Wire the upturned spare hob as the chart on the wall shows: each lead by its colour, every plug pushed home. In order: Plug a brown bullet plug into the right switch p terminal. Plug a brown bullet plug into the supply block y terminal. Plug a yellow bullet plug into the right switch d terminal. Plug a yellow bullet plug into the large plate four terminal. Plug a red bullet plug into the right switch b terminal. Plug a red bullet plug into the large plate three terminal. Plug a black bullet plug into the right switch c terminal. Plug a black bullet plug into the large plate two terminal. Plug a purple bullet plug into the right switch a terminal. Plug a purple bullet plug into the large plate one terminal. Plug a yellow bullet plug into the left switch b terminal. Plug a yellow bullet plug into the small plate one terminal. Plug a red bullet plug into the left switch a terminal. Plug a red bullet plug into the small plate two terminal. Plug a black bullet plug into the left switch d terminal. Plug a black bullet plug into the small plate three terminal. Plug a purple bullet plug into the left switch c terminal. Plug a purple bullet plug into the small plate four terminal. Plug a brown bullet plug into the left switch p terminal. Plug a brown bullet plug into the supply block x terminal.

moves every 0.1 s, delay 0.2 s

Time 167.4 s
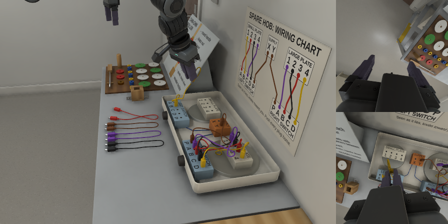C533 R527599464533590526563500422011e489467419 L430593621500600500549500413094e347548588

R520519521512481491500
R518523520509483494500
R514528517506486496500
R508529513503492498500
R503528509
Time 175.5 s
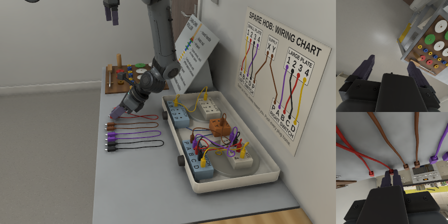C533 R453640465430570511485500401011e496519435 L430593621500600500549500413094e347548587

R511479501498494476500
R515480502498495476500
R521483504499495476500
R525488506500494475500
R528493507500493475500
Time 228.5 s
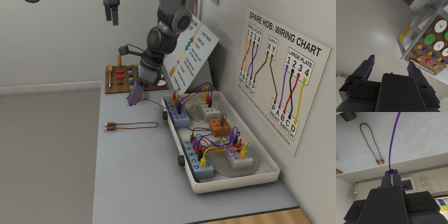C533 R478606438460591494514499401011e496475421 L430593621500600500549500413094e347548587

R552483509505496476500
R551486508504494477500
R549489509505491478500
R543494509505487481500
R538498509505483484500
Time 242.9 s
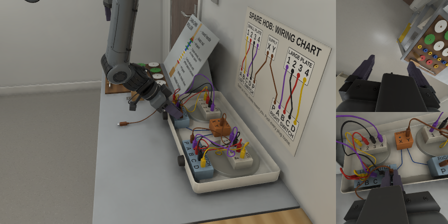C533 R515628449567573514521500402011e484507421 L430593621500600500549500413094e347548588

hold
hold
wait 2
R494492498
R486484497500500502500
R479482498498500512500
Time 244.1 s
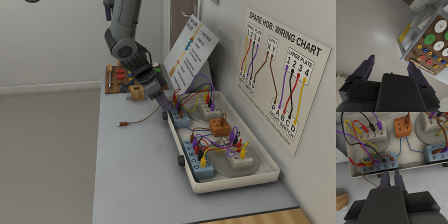C533 R503620449544590509521500402017e492487420 L430593621500600500549500413094e347548587

R463496510494500531500
R463499510493500532500
R465504509493500532500
R467510508493500531500
R473517506493500531500
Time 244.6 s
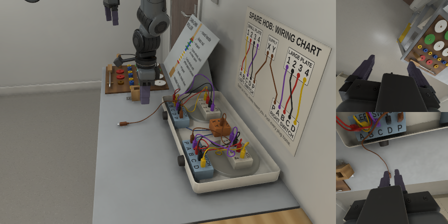C533 R483617454488599498521500402017e496480421 L430593621500600500549500413094e347548588

R480522504493500531500
R488524503494501528500
R492524503495501523500e507560538
R496521503497500514500e509539532
R500516502e505520519
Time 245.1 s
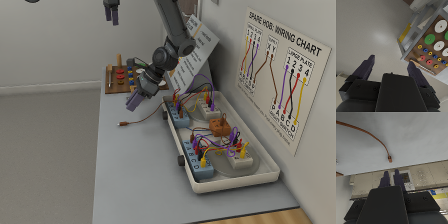C533 R470627456437577487520500402017e495512430 L430593621500600500549500413094e347548588

R500509499
R500503500499500500500
hold
hold
R496506498500499500500
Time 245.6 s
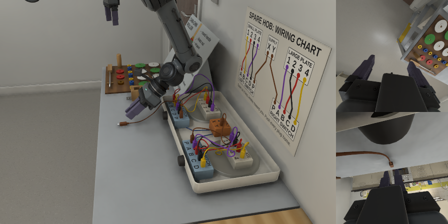C533 R469634457428568485520500402017e497523439 L430593621500600500549500413094e347548587

R491511497501498499500
R489513498
R491512498500499500500
R494511499
R496508499
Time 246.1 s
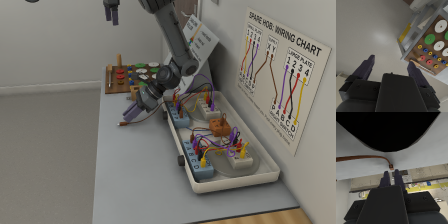C533 R466638456429569484522500402017e496525440 L430593621500600500549500413094e347548587

hold
R500501500
R501500500500500500483
R500500500
hold
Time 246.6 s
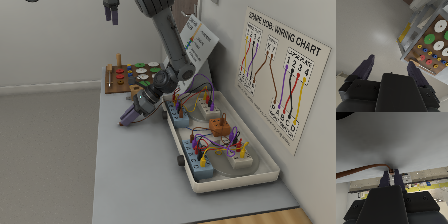C533 R464641456429568483523500403017e495528442 L430593621500600500549500413094e347548587

hold
hold
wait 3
R500489499
R501476498500501500500
R502464496500503499500
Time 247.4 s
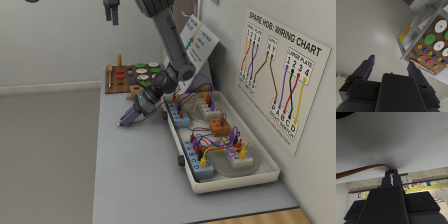C533 R464641456429568483523500403011e495528442 L430593621500600500549500413094e347548587

R501457496501504498500
R504455495503504490500
R510455494504505481500
R520457491504505477500
R531462488504504476500
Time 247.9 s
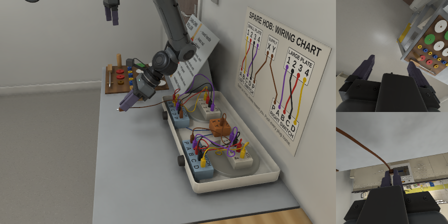C533 R465622454434574488518500402011e495507428 L430593621500600500549500413094e347548587

R541471485504501476500
R548479482504498476500
R552484481505497476500e493454503
R553485480505496476500e491462503
R554485480504496475500
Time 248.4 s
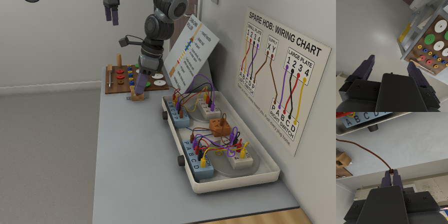C533 R483603447472596496515500401011e496466422 L430593621500600500549500413094e347548587

R555486481504497475500
R556491484505498475500
R558498489505499475500
R558507496505500475500
R555516503505500475500
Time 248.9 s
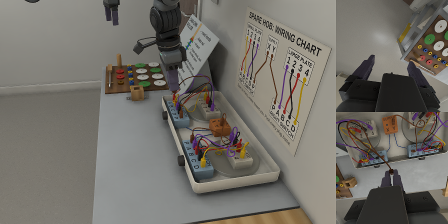C533 R513596437517598504521501402011e492452424 L430593621500600500549500413094e347548587

R551524509505500475500
R546529512504500476500
R536533512503501481500
R525535511502501488500
R513534508501500494500
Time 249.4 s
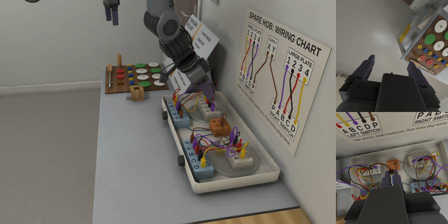C533 R542605440558580513521501402011e493474420 L430593621500600500549500413094e347548588

R505531506
R501525505
R500518504
R500509501
hold
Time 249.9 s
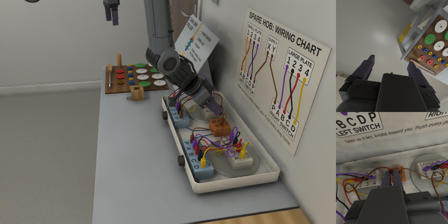C533 R549621444567573515521501402011e494497423 L430593621500600500549500413094e347548588

R500500500
hold
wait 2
R500501500
R500503499
R500504499
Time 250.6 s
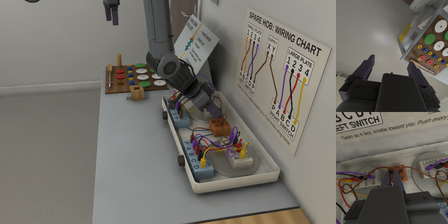C533 R549624445567573515521501402011e494499424 L430593621500600500549500413094e347548588

R500505500
R500505500
R500505500
R500506500
R500507500
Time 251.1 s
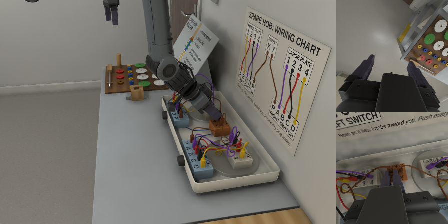C533 R549626445567573515521501402011e494501424 L430593621500600500549500413094e347548588

R500508500
R500509500
R500509500
hold
hold
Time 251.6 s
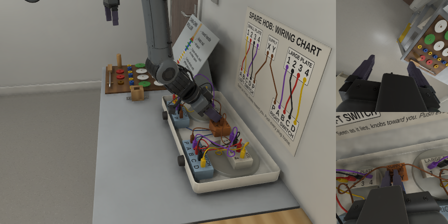C533 R549628445568572515521501402011e493503425 L430593621500600500549500413094e347548587

R500503500
R500501500499500501510
R500501500499500501506
hold
hold
hold
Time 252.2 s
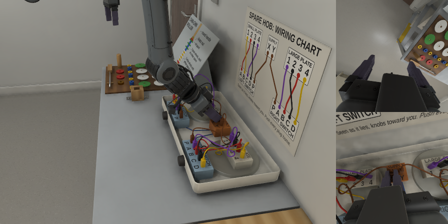C533 R549628445567572515521500402011e493503425 L430593621500600500549500413094e347548587

hold
hold
hold
R493490499
R486479497
R481468494
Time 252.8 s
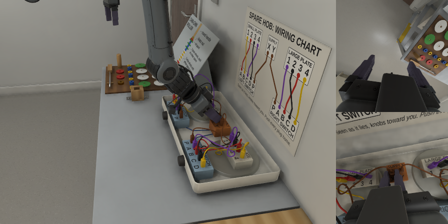C533 R549628445567573514521500402017e493503425 L430593621500600500549500413094e347548588

R479459495500500501500
R478452494499500508500
R474450493497500516540
R462458490496500522540
R448472486495500524540
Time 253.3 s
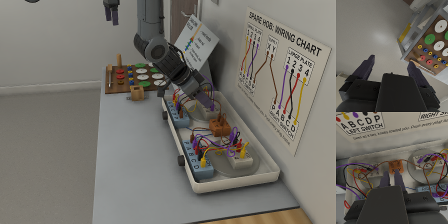C533 R538609442563576513521500402017e494482420 L430593621500600500549500413094e347548587

R444485484495500523540
R448492485496500521528
R455495487497500519500
R462497489497500516500
R470498491498500512500
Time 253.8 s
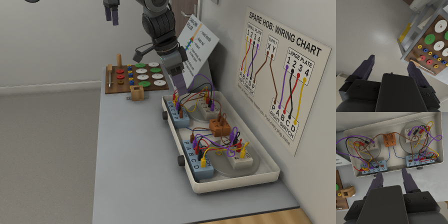C533 R513595435528596506520500402060e493452424 L430593621500600500549500413094e347548587

R479498493498499508500
R489499496499500505500
R497500500500500502500
R500500500
hold
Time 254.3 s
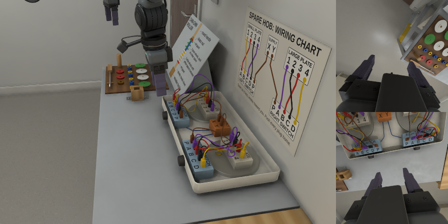C533 R498593431509600502520500402060e493448426 L430593621500600500549500413094e347548588

hold
hold
hold
hold
hold
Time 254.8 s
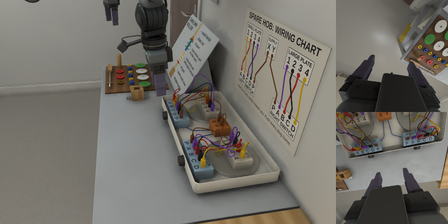C533 R498593431508600502521500402060e493448426 L430593621500600500549500413094e347548588

hold
hold
hold
hold
hold
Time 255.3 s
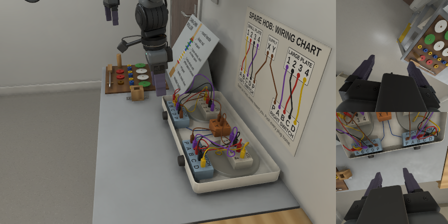C533 R498593431508600502521500402060e493448426 L430593621500600500549500413094e347548588

done
